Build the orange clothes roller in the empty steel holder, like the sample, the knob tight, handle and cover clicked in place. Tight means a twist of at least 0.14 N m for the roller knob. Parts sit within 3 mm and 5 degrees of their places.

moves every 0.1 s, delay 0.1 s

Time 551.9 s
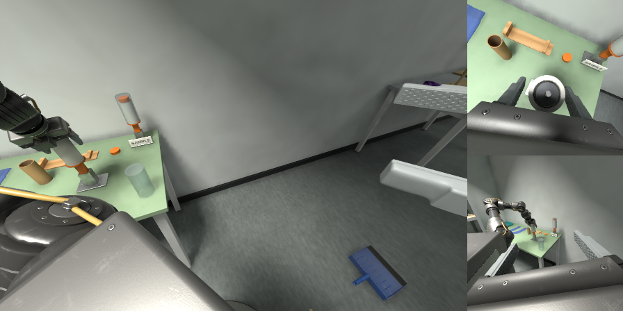C541 R538519283418507557556483581110e645549233 L361586360472585545585500553075e364513272

L509461491498503500500
L507463499496505499500
L504469510494508499497
L501476520491512499500
L499483528490515498497
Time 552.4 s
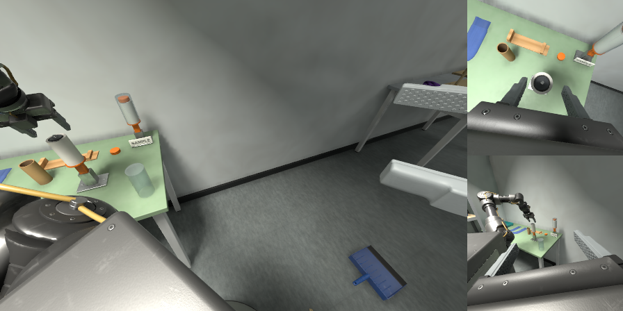C541 R538519283418507557556483581110e645549233 L364568359475587543588502547069e370502270

L498486533489516498500
L497487534489516498497
L497492534489515499500
L497500532490515499497
L497512530490514499500
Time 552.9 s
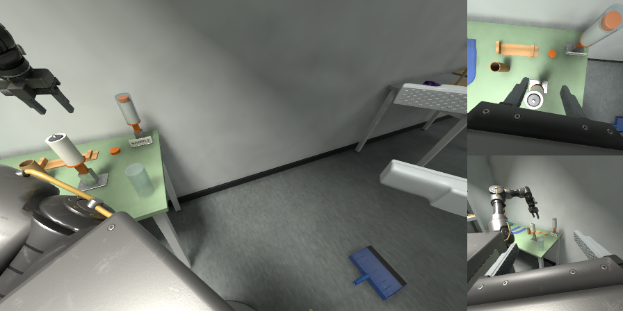C541 R538519283418507557556483581110e645549233 L363561374488595530598506521063e378495291

L496525529492512499497
L496538528492511499500
L496547527493511499500
L496551526493510499500
L497551526493510499500
